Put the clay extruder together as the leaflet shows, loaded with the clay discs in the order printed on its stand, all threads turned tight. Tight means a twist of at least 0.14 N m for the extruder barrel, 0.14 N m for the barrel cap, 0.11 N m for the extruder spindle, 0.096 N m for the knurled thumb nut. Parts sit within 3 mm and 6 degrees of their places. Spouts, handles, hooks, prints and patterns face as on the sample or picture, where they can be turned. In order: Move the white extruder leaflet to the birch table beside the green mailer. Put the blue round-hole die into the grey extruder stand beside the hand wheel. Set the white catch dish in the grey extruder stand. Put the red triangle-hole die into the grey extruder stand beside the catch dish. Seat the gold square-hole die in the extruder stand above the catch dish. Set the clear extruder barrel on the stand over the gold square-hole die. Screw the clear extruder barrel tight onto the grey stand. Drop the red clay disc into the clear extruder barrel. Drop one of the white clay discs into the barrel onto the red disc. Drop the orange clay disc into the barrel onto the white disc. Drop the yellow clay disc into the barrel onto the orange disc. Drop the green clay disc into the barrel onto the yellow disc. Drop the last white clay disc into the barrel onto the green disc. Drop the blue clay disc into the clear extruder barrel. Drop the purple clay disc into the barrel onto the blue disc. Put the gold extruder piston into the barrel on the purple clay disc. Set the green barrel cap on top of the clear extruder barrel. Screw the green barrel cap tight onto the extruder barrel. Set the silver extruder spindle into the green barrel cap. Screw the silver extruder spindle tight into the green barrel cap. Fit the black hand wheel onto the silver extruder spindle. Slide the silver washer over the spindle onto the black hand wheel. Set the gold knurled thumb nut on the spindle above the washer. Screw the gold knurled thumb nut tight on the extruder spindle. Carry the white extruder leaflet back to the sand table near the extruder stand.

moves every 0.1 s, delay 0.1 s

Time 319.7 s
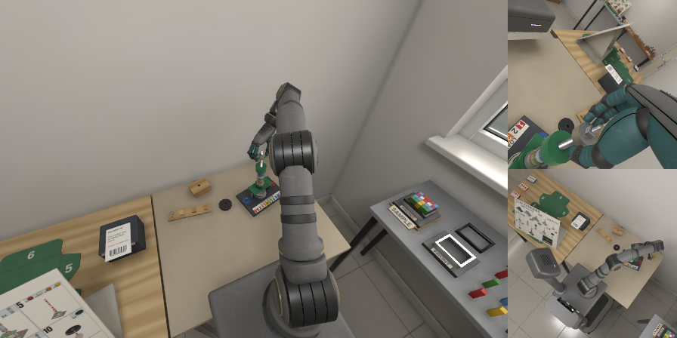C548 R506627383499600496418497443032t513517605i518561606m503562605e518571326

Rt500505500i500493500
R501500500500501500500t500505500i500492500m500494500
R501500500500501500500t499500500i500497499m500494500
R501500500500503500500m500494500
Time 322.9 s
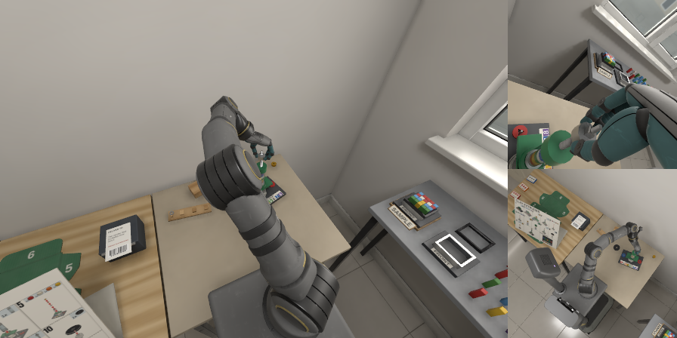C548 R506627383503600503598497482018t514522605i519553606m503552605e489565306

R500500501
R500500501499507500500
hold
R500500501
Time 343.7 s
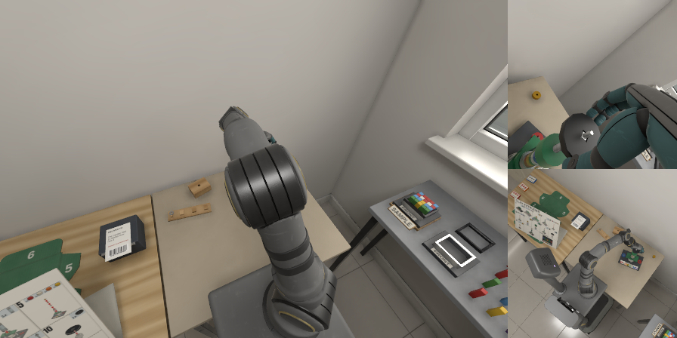C548 R506624384502600503577496564053t513504605i518570605m503569605e503552291

R479469495500495500500t500497500i500507500m500507500
R464478490500492500500t500499500i500505500
R451492486500489500500t500502500
R444509484500486500500
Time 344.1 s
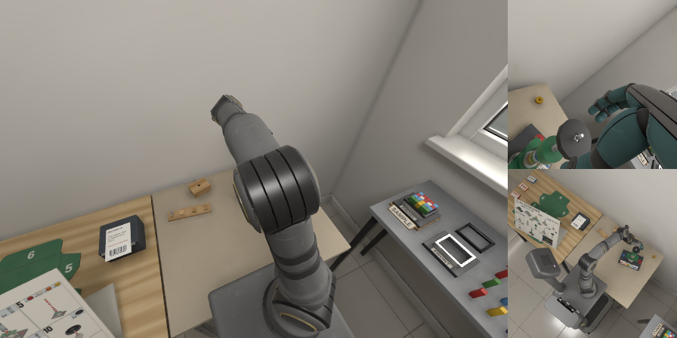C548 R500614382502600503574496567063t513500605i518576605m503576605e506550289

R442520484500484500500t500501500
R442529484500483500500
R443533484500483501500
R445536484500484501500
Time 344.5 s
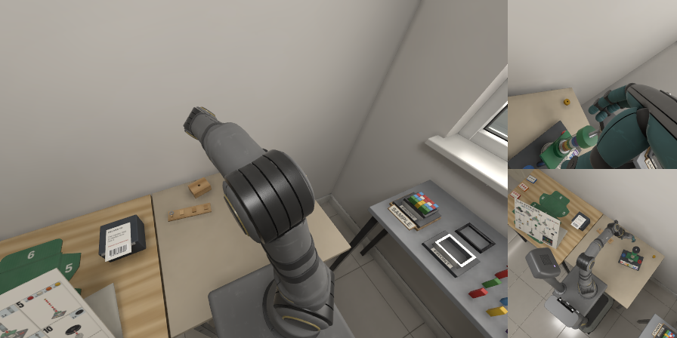C548 R481619377502600504561496579062t513502605i518577605m503577605e502551287

R447537484500484501500
R447539485500484501500
R448540485500484501500
R449541486500484501500e469518499
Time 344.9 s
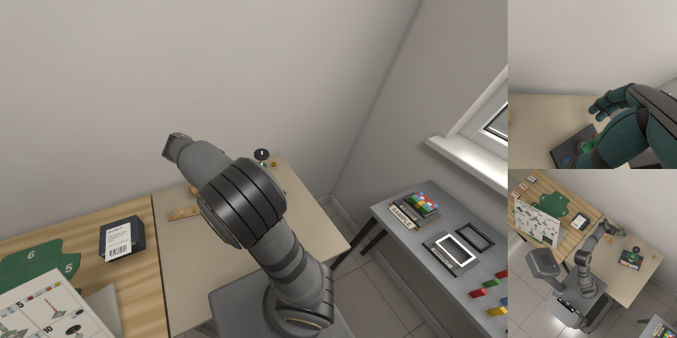C548 R462632371501600504545496589062t513502605i518577605m503577605e494554287

R450542486500483501500e469520499
R450542486500483501500e469522500
R450543486499483501500e470524501
R451544486499484501500e471527502
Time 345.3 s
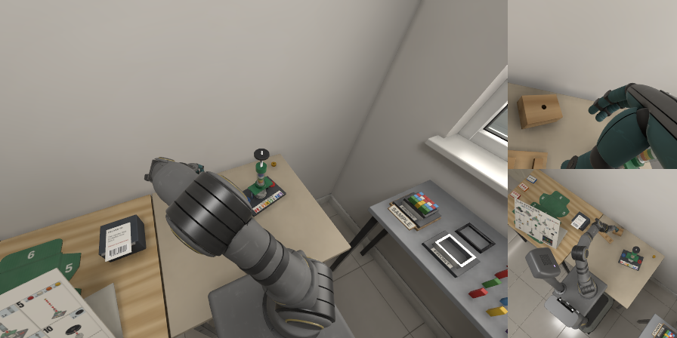C548 R444646366500600504526496596062t513502605i518577605m503577605e484561287

R453544487500484501500
R454544487500486501500
R457542487500489501500
R466535490500493501500
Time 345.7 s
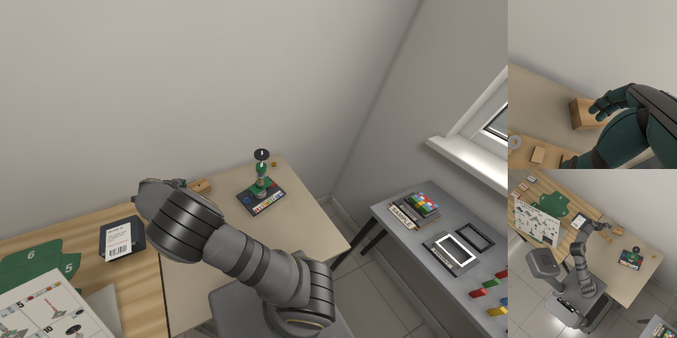C548 R427661362499600504508496600062t513502605i518577605m503577605e474571287

R475526493
R487515497
R494506499
hold
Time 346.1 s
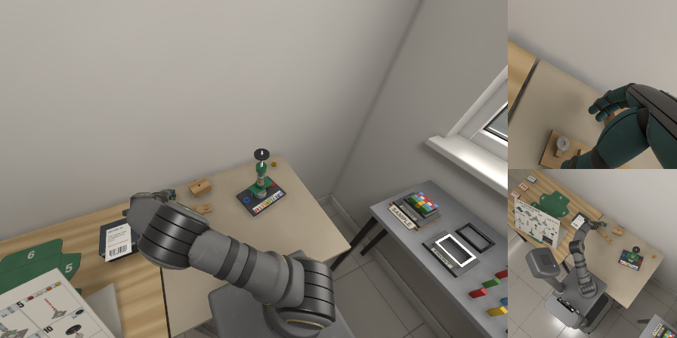C548 R417671359498600504502496600062t513502605i518577605m503577605e468580288

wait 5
R502499500
hold
hold
R501499501
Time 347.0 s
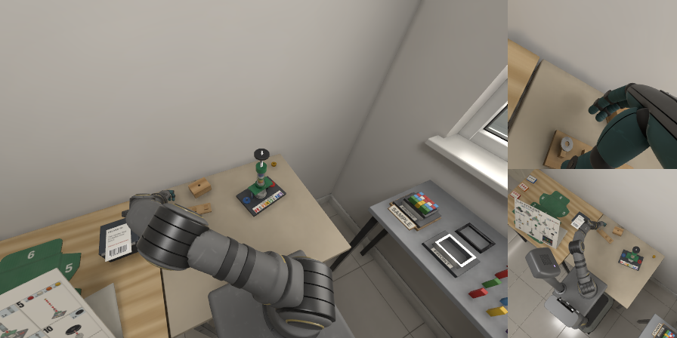C548 R417672358497600504502496600062t513502605i518577605m503577605e468580288

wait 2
R501502501t500504500i500493500m500494500
R501505501t500510500i500488500m500489500
R501509501t500511500i500487500m500488500
R501511501t500510500i500488500m500488500
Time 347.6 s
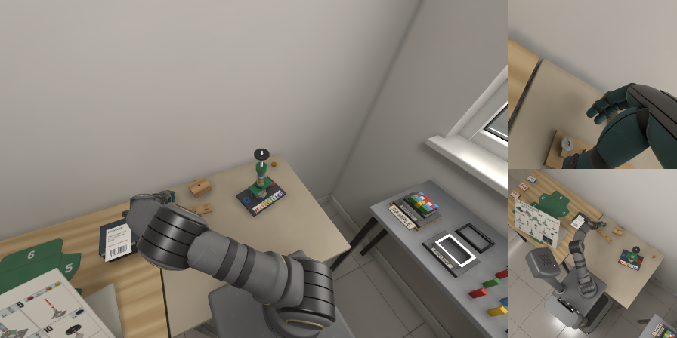C548 R417673359498600504502496600048t513508605i518568605m503569605e467580288

R501514501499500500500t500510500i500495500m500495500
R501515501t500504500i500496500m500495500
R501515501t500502499i500497499
R501513501t500501500i500499500
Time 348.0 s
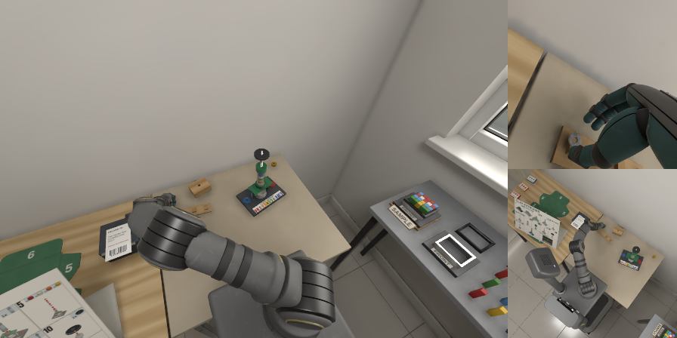C548 R417678359498600503502497600030t513517605i518560605m503560605e466583289

R501510501t500502500i500499500
R501508501t500507499i500497500m500499499
Rt500501500i500501500m500499500
R501502500t500501500i500501500m500501500
